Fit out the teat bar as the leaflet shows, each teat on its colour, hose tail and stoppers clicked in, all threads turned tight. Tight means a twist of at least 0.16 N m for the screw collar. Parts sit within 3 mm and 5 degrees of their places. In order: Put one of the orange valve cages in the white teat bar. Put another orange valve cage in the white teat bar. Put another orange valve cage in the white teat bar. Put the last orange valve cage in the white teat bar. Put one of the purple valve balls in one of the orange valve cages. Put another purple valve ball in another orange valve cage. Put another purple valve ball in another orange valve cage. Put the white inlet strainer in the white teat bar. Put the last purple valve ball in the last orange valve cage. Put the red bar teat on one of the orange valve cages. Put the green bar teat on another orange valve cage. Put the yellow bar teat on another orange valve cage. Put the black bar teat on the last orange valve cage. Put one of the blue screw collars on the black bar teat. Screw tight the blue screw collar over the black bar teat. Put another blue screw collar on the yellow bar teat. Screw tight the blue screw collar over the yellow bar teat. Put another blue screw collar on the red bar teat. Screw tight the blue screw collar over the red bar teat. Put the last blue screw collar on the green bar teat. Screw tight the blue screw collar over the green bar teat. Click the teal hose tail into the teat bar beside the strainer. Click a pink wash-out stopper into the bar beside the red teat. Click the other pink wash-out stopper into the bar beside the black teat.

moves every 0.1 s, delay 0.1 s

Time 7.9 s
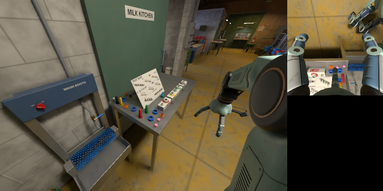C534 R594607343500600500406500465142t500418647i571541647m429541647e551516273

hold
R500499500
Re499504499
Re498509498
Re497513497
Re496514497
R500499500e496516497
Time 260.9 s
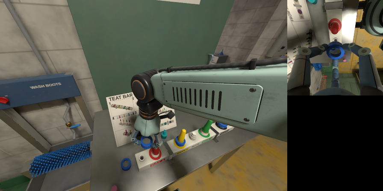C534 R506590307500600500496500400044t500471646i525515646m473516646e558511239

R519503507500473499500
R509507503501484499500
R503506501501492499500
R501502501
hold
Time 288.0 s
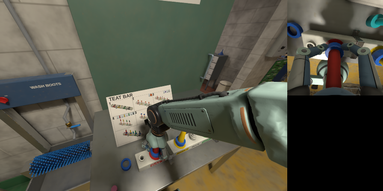C534 R513622310500600500600500498047t500469646i527512646m472518646e550511248

R501499497t500496500i502503500m495501500
Rt500490500i508508500m491504500
R500500499500501500500t500491500i509510500m494503500
Ri508507500
Ri503503500
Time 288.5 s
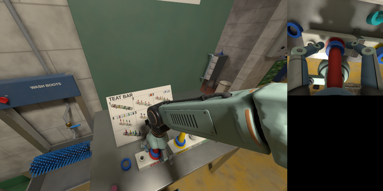C534 R513621310500600500600500497069t500458646i537522646m464521646e550511247

Rt500499500
Rt500500501i500499501
R500495500
R500489500
R500479500
R500469500
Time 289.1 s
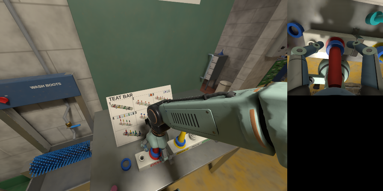C534 R513618310500600500600500497068t500458647i537521647m464521646e552511245

R491464500500497500500
R479465499500494499500
R468483497500490498500
R461507495500488498500
R460525492500488499500
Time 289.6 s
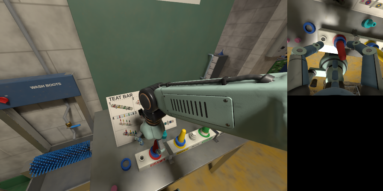C534 R503604309502600500600498508068t500458647i537521647m464521646e554511248

R461533490500489499500
R463535488499490499500
R463533488499492499500
R467531488500493500500
R473528491500494500500
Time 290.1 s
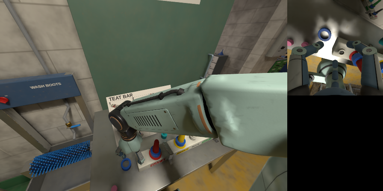C534 R482621303505600500596495526068t500458647i537521647m464521646e540514263

R484522494500496500500
R492516497
R498509499
hold
hold
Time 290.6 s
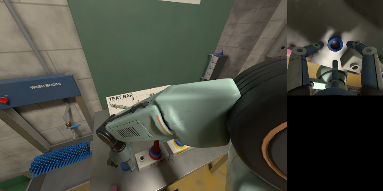C534 R476630301505600501595495531068t500458647i537521647m464521646e534515266

hold
R499506502t500505500i495498500m504498500
R499512503
R499514502t500505500i495498500m504498500
R500513501t500505500i495497500m504497500
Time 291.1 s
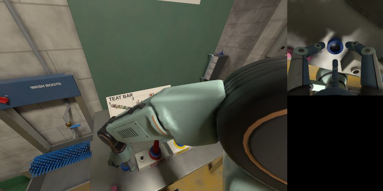C534 R476635301505600501595495531058t500463647i532519647m467519646e531516268

R500510500t500505500i495497500m504497500
R500507500t500505500i495497500m504497500
Rt500505500i495497500m504498500
R500501500t500505500i495497500m504498500
Rt500504499i494497498m505498499
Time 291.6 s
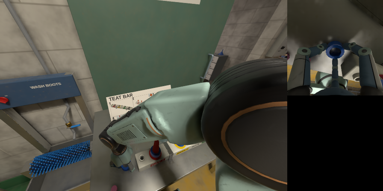C534 R476637301505600501595495531047t500470647i527516647m472516647e530517269

Rt500512495i484491493m515491494
R500499500t500520492i475485487m525486488
R500490500t500521491i473484485m527484486
R500479501500499500500
R503468503500496500500m526485487
R507460506499492500500i474485486
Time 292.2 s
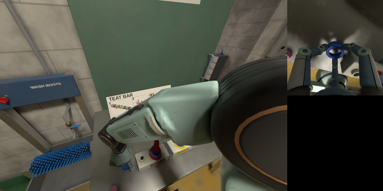C534 R476631302505600501595495532044t500471646i525515646m473515646e534515266

R514458512499484500500m527486487
R522460519499475500500
R529463524498468501500
R532468526498464501500
R534472526499462501500
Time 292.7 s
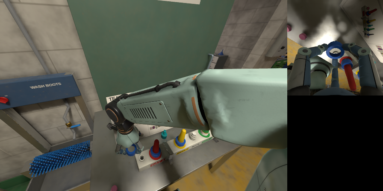C534 R486610311503600500573498568044t500471646i525515646m473515646e546512258

R537474526499461501500
R540477525499459501500
R541479524500459501500
R543482522500459500500
R546483520500458499500
